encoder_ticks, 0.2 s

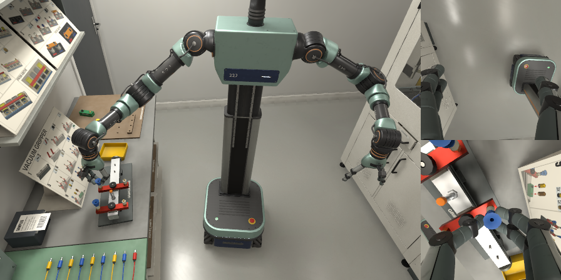R joints 21 48 60 -139 89 -103, 461 -623 129, 0 -5 -100, -15 -99 5, 12, tips 0 -16 145, 12 14 147, -12 12 146. L joints -13 64 100 -118 81 -81, 378 502 138, 0 0 -100, 0 -100 0, 126, tips 0 75 145, 12 -74 147, -12 -74 147. Torso joints 880. Base. Camera 1196 -104 1046, -75 -5 -66, -7 100 1
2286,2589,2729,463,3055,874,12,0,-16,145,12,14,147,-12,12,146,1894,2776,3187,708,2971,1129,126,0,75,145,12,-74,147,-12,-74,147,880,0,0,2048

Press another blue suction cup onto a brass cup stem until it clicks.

2289,2585,2720,458,3050,870,0,0,-7,142,12,6,144,-12,6,144,1896,2774,3187,706,2974,1128,126,0,75,145,12,-74,147,-12,-74,147,880,0,0,2048
